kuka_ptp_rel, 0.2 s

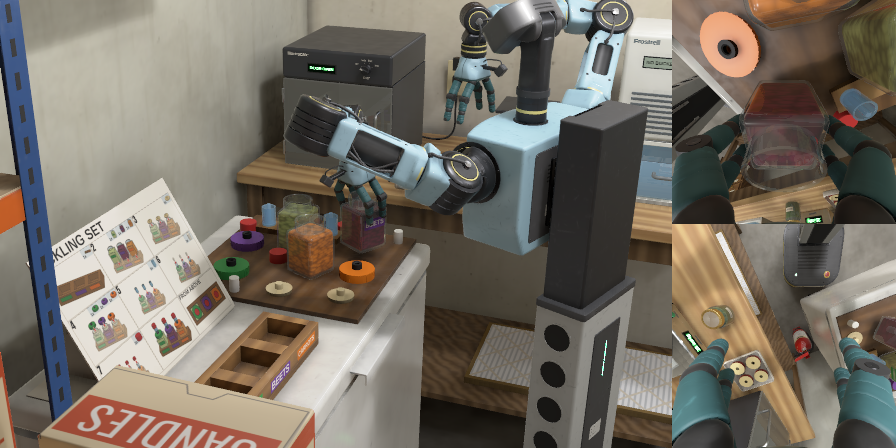R joints -7 133 37 119 -41 88 136, 349 -219 288, 0 0 -100, 0 100 0, 112, tips 19 -66 131, 19 66 131, -19 66 131, -19 -66 131. L joints 129 46 -125 121 -61 63 51, 389 118 125, -4 -22 -97, 99 -17 0, 72, tips 19 44 131, 19 -44 131, -19 -44 131, -19 44 131. Torso joints 664. Base. Camera -855 1550 905, 62 -67 -40, -73 -68 0

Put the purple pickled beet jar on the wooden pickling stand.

R: PTP_REL {A1 -0.08, A2 0.08, A3 0.03, A4 -0.06, A5 0.01, A6 -0.03, A7 -0.01}
L: PTP_REL {A1 4.83, A2 3.50, A3 2.91, A4 -0.53, A5 4.23, A6 6.90, A7 0.64}
L: GRIP(57.2)
